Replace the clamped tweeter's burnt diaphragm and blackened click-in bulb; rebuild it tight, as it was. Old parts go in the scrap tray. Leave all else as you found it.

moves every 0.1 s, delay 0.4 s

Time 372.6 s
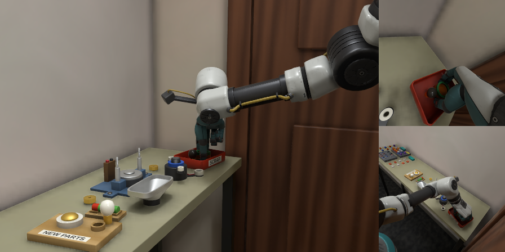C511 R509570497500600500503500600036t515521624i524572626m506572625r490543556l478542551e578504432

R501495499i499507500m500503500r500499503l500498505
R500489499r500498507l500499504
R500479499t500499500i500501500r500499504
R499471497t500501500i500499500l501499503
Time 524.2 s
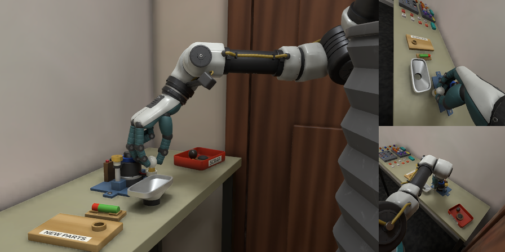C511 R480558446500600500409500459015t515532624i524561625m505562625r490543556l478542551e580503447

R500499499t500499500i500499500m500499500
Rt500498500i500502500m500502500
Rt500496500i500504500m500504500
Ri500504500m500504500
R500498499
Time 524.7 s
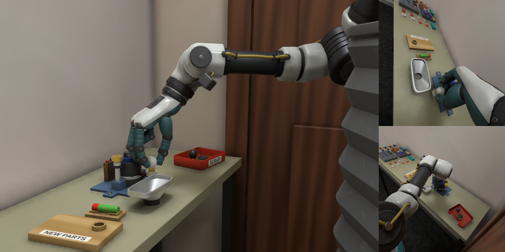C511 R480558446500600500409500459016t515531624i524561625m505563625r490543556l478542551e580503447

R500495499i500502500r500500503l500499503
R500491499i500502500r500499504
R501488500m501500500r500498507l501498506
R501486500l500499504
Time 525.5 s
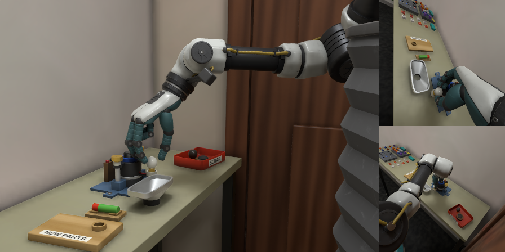C511 R481555446500600500409500460025t514527624i524567625m506567625r490541562l478540556e581501450

Rl501500501
Rt500505500i500495500m500495500r500499501l501499502
hold
Rt500505500i500495500m500495500
Rt500504500i500494500m500495500
Rt500504500i500495500m500495500
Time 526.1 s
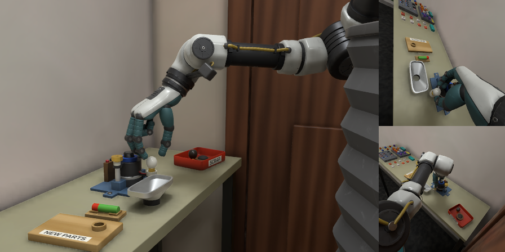C511 R481554446500600500409500460026t515526624i524567625m507568625r490541565l479540558e581500450

Rt500504500i500494500m500495500
Rt499504500i500494500m500495500
Rt499504500i500494500m500495500
Rt500505500i500494500m500495500
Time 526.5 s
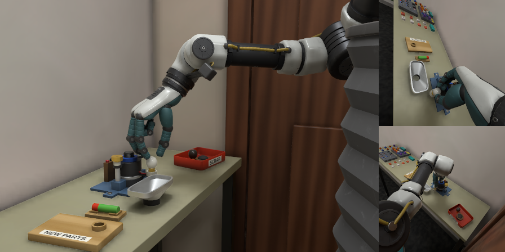C511 R481554446500600500409500460014t515532624i524560626m507561625r490540566l479539560e581500450

Rt500505500m500495500
Rt500505500m500496500
Rt500502499i499498499m500499499
Rt501508497i499496498m499496498r500500499l500500499
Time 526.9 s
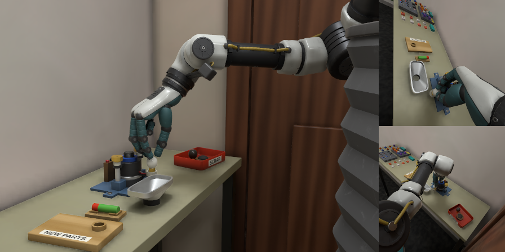C511 R481554446500600500409500460003t515537624i524553626m507555625r490540566l479539560e581500451

Rt501510496i498495498m499495498r500500497l500500497
Rl501500497
Rr500500497
Rt501507498m500497499r500500497l501501497
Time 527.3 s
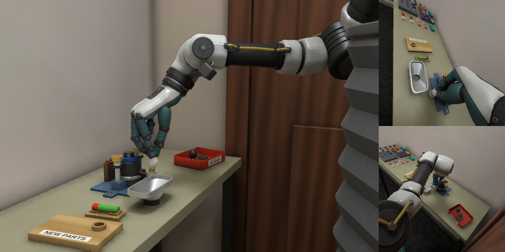C511 R481554446500600500409500460000t515540624i524550626m507551625r490540566l479539560e581500451

Rt501509497i499495498m500497498r500500497
Rt501511496i499494497m500496497r500500497
Rt501513495m499495497r500500497l500500498
Rt501507498i499497499m500497499l500500498
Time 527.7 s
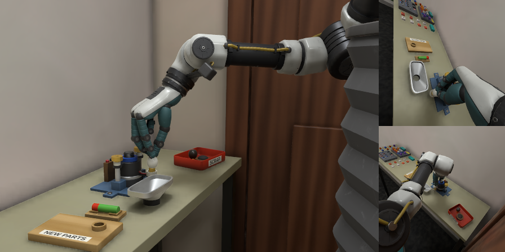C511 R481554446500600500409500460000t515542624i523550625m506550625r490540563l479539557e581500451

R499500499t501507498r500501497l500500498
R498502498i498496499l500501498
R499504498t501509497i498495498m499496498
R500507498t501511496i498494497m499496498r499501499
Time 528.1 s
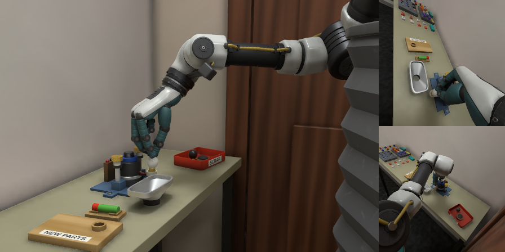C511 R481554446500600500409500460000t515543623i524550625m506550624r491540559l479540554e581500451

R501510499t501513495i498493497m499495498l500501499
R501512499t502515494i498492497m500494497r499502499
Rt502516494
Rt502517493i497491496m500494496
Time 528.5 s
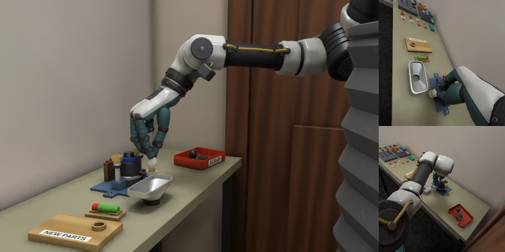C511 R480554446500600500409500460000t515542624i524550626m506549624r491541557l479541551e580501450

hold
hold
R501513500
R501514500
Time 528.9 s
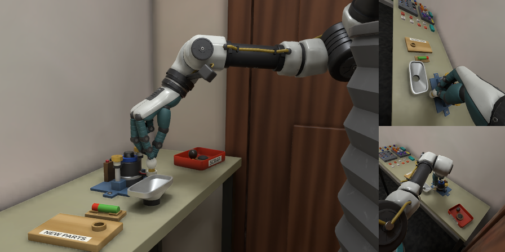C511 R480554446499600500409499459000t515543624i524551626m506549624r490542556l478542551e580501449

R501515500
hold
hold
R501511500
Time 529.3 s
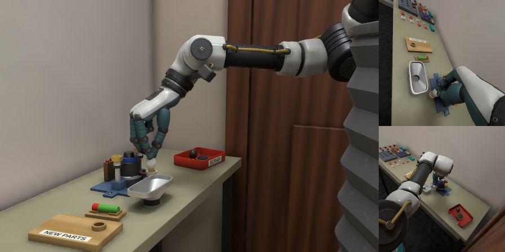C511 R480554446499600500409499459000t515543624i523551625m507549624r490543556l478542551e580502449

R501506500
R501500500
R501496500
R501495499m499494497
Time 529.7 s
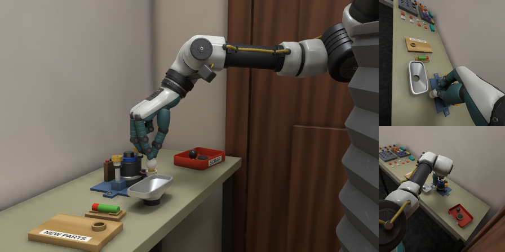C511 R480554446499600500409499459000t515543624i523551625m507549624r490543556l478542551e580502449

hold
hold
hold
hold
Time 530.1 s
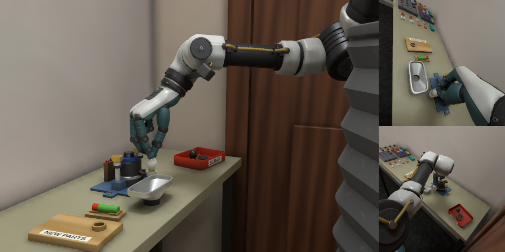C511 R480554446500600500409500460000t516544624i523551625m507549624r490543556l478542551e581500450

Rt501513494i499493497m499496497r500500501l500500501
Rt500500499i500503500m500505500r500500503l501498502
Rt500486500i502516501m501516501r500498508l501498505
Rt499480501i500514500m501519501r500499506l501498507
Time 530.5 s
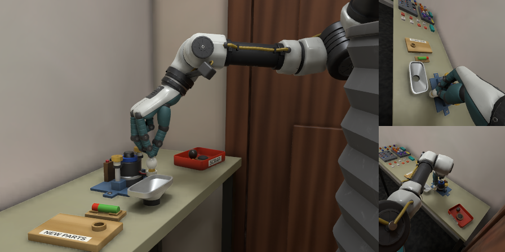C511 R480553446500600500409500460000t516544624i523551625m507549624r490543556l478542551e581500450

Ri500515500m499515502l500499506
Rm499507501r500500502
Rm499502500r500500502l500500502
hold
Rr500500502
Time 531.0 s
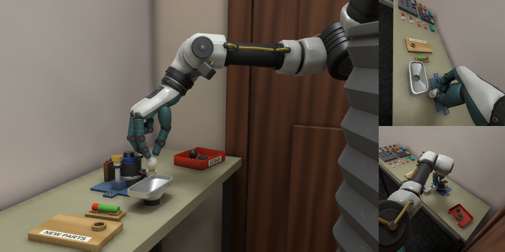C511 R480553446500600500409500460019t515530624i524563626m508565625r490541563l479539557e581500450

Rr500499501
Rr500499501
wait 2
R500502499
R500505499
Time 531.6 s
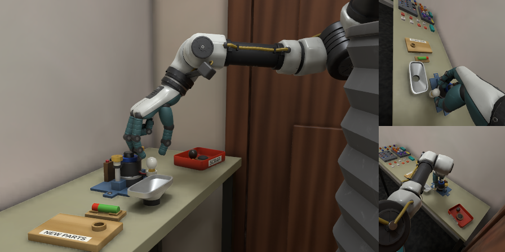C511 R480553446500600500409500460031t515524624i524570626m506569625r490540566l479539560e581500450

R500507499
R500508499
R500508499
R500506499
R500503499
hold
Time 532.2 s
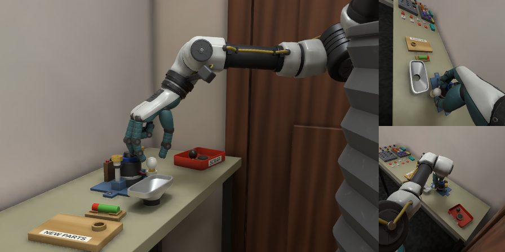C511 R480556446500600500409500459031t515524624i524570626m506569625r490540566l479539560e580502449

hold
hold
Rt500504500i500494500m500495500
hold
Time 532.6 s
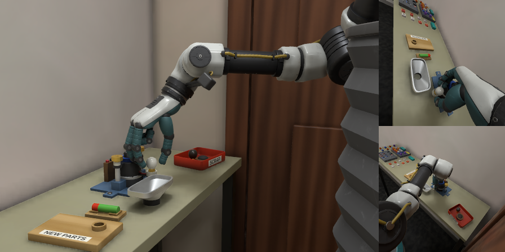C511 R480559446500600500409500459031t515524624i524570626m506569625r490540566l479539560e580503447

Rt500504500i500494500
Rt500504500i500494500m500495500
Ri500494499m500495500
Rt500504500i500499499m500495500
Rt500502499i499496499m500499499
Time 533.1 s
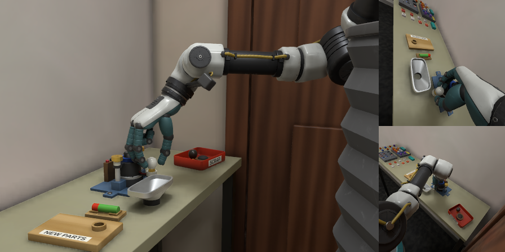C511 R480559446500600500409500460022t515527624i524564626m506565625r490540566l479539560e580503447

Rt501509497i499494498m500497498r500500498l500500498
Rt501513496i499491498m499495497r500500497l501500497
Rt501512497i499492498
Rr500500497l501501497
Rr500500497
Rl501501498
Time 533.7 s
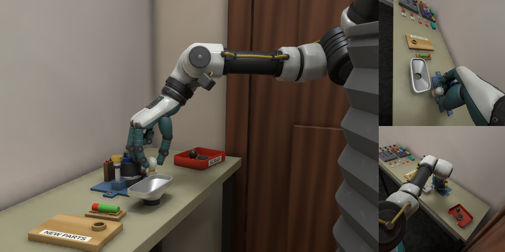C511 R480559446500600500409500460017t515530624i524562626m507562625r490540565l478539559e580503447

Ri498492497r500500497l500500498
hold
Rr500501497l500500498
hold
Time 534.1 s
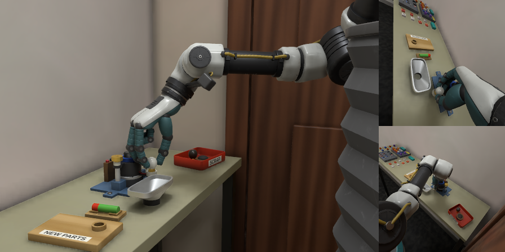C511 R480559446500600500409500460016t515531624i524561626m506562625r490540560l479540554e580503447

hold
Rt501512497m500494498r500501498l500501499
Ri499491498
R500497499l500501499
R500496499r499501499l500501499
Rt501511497i498492497m500495498
Rt501513496i498491497m500494498
Rt502515495i498490496m500494497r500501500
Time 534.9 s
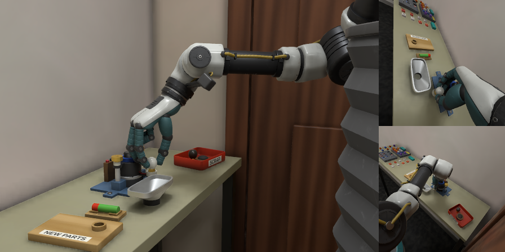C511 R480559446500600500409500460016t515531624i524561626m506561625r490542556l478541552e580503447

Rt502517494i498489496m500493496
hold
Rm500493497
hold
Rt501508498i499495499m500496499
R501498499t500500501i500499500m500500499
R501499499t500498500i500502500m500502500
Rt500496500i500504500m500504500
Rt500490499i500513499m500511500r500499502l500499501
Rt500479500i499524499m500523500r500500504l501497503
R500497499t500483500i499519499m500519500r500499504l500499504
R500493499m500511500r500498506l501499503
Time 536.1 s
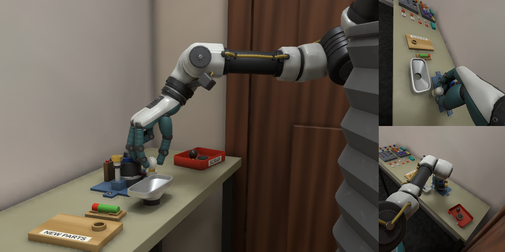C511 R480558446500600500409500460020t515528624i525563626m506563625r490543556l478542551e580503447

R500488499i500502500r500498505l500501504
R500483498r500499504l501499504
R500477494500505500500l501499504
R501474487500514500500r500500502
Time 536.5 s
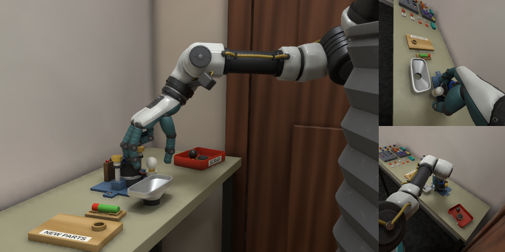C511 R480558446500600500409500460060t515510624i524585625m506584625r490542561l478540555e580503448

R501477478500523500500l500500501
R501486469500527500500
R501498466500529500500
R501509467500529500500
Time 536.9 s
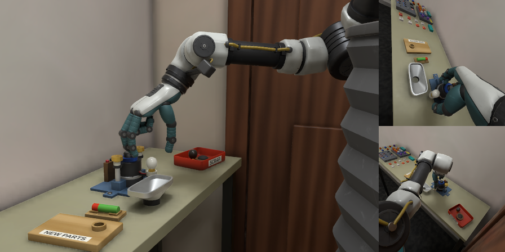C511 R480549444500600500405500468061t515509624i524585625m506584625r490540565l479539559e582501450

R500520474500529499500
R500528483501528499500
R500528491501524500500
R501521496501517500500
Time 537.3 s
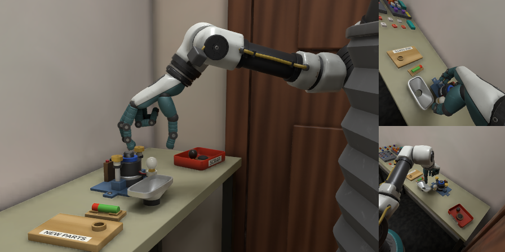C511 R481548432500600499400500508061t515509624i524585625m506584625r490540566l478539559e584515428

R500511499501509500500
hold
R500500499500501500500
hold
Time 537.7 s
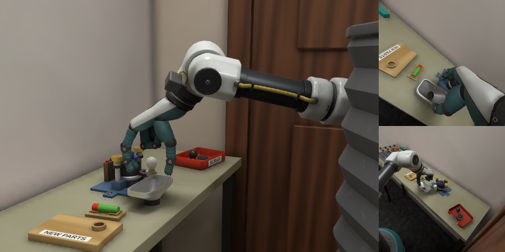C511 R481558427500600500409500540061t515509624i524585625m506584625r490540566l478539559e582521408

hold
hold
R501501499
R501504498500499500500
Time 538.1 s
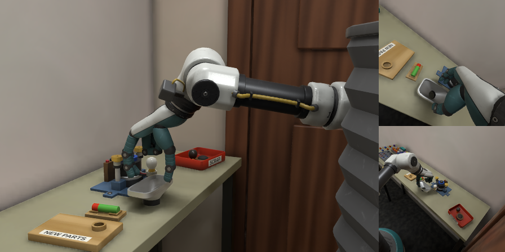C511 R481560427500600500410500543061t515509624i524585625m506584625r490540566l478539559e582521406

R501509498
R501511498
R502510499
R501506499
hold
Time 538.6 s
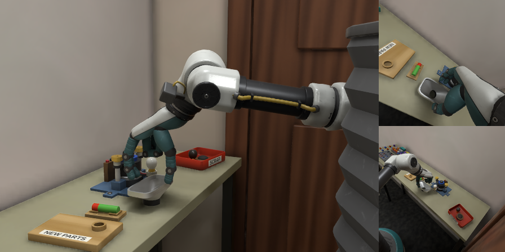C511 R481562427500600500410500543061t515509624i524585625m506584625r490540566l478539559e583521406

hold
hold
Rt500506500i500495500m500495500
hold
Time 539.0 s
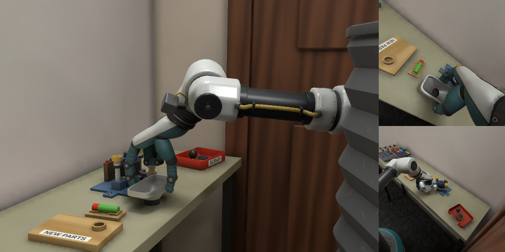C511 R482565427500600500410500543061t515509624i524585625m506584625r490540566l478539559e583521405

Ri500495500m500495500
Rt500504500i500495500m500495500
Rt500499500i500495500m500500501
Ri499500500
Rt501509499i499498499m500497499r500500499
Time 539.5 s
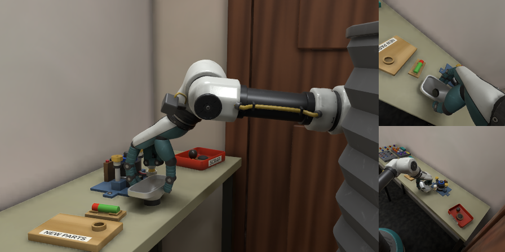C511 R482565427500600500410500543052t515513624i524580625m506580625r490540566l478539559e583521405

Rt502519498i499494499m500492498r500500497l501500497
Rt502523496i500490499m500489497
Ri500489499r500500497
Rt501522496i499488498m500488497r500500497l501501497
Rt501521496
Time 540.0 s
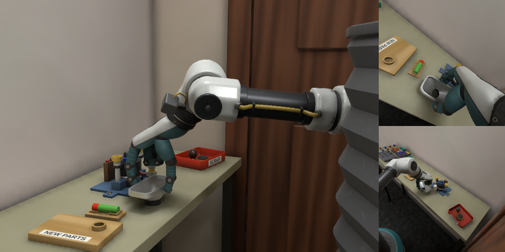C511 R482565427500600500410500543050t515514624i523579625m506579625r490540566l478539559e583521405

Rr500500497
Rt501522496r500500497l500500498
hold
Ri499489499r500501497l500500498
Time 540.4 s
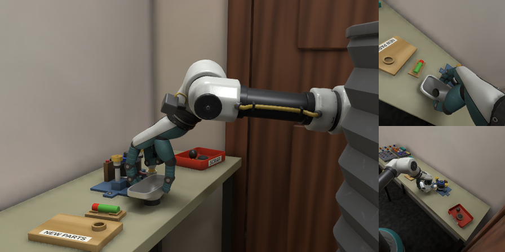C511 R482565427500600500410500543048t515516624i524578625m507578625r490540562l479540555e583521405

R500495499
R500491499
R500483499500501500500r499501499l500501499
R500474500500502500500
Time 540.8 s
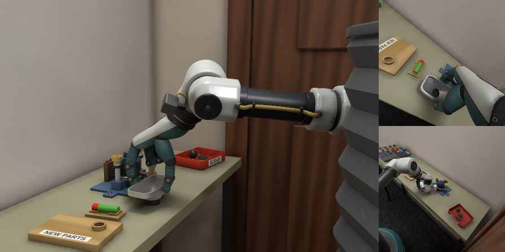C511 R482565427500600500410500543048t515515624i523578625m507578625r490540559l479540553e583521405

R498462501500503500500
R497455503500504500500r500502499l500501499
R492458511501505500500
R488468521501505499500
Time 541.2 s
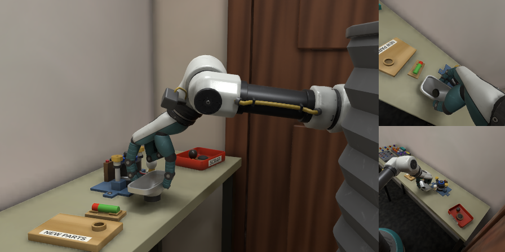C511 R482560427500600500410500543048t515516624i523578625m507578625r490542557l479541552e583521406

R481481532500505499500
R476491541500505500500
R475499543500505500500
R478502537500504500500
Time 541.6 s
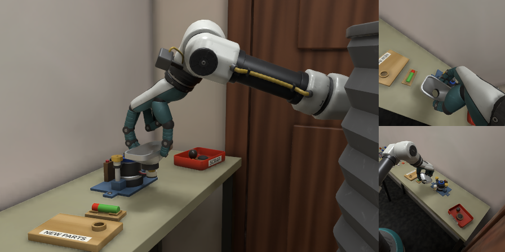C511 R480544430500600500413500549048t515516624i523578625m507578625r490543556l478542551e576520412

R485505525500503500500
R493506512
R498504504501501501500
hold
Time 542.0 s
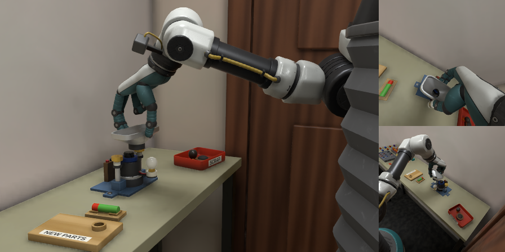C511 R470542447501600500416501555048t515516624i523578625m507578625r490543556l478542550e567514426

hold
hold
hold
hold
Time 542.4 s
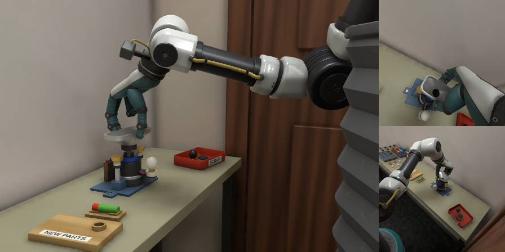C511 R467544452500600500418500557048t515516624i523578625m507578625r490543556l478542550e565513427

hold
R501498498
hold
hold
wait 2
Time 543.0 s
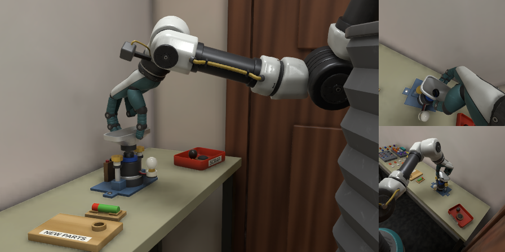C511 R467544452500600500418500557048t515516624i523578625m507578625r490543556l478542550e565513427

R500500499
R500501499
R500502499
R501502499
R501504499
R501504499
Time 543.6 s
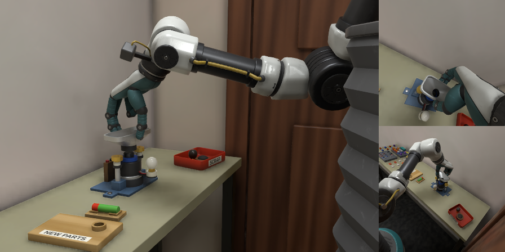C511 R467545452500600500418500557048t515516624i523578625m507578625r490543556l478542550e565513426

R500505499
R500504499i500489498m499489498
R500502499
R501500498
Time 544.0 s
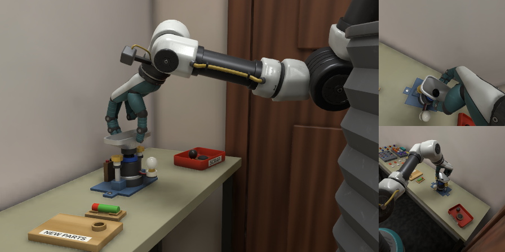C511 R467547452500600500418500557048t515516624i523578625m507578625r490543556l478542550e566514426

hold
hold
R500500498500511500500
R500500498500523500500
R501500498500528500500
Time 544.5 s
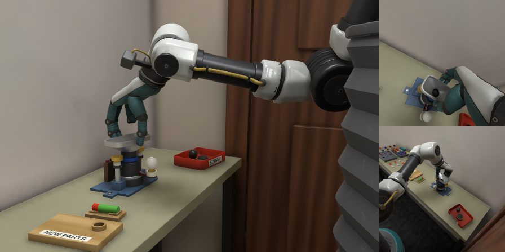C511 R467548452500600500418500557048t515516624i524578625m506579626r490543556l478542550e566514426

R501500498500529500500
R501500498500529499500
R501500498500527499500
R501500498500518500500
